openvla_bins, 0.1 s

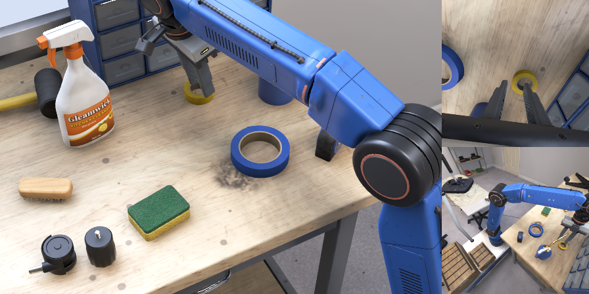R -39 -127 1468, 20 54 82, -61 -58 53, 34. Camera 1056, 0 -67 -74

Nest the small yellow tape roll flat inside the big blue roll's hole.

130 132 134 128 128 128 68
